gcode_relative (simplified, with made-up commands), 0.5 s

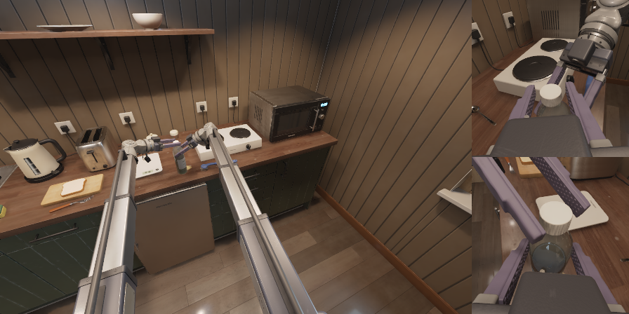R 977 -72 1062, 26 78 -57, 95 -32 0, 58. L 978 -70 1127, 38 -87 -30, -92 -40 0, 42. Camera 42 -34 1676, 74 -31 -60, -39 -92 0

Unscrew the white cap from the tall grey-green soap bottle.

T1 G91 G1 X0.0 Y0.6 Z-0.2 A0.0 B0.0 C0.0 S53.4
T2 G91 G1 X-0.5 Y0.7 Z-0.4 A-0.3 B-0.2 C-4.7 S2.5
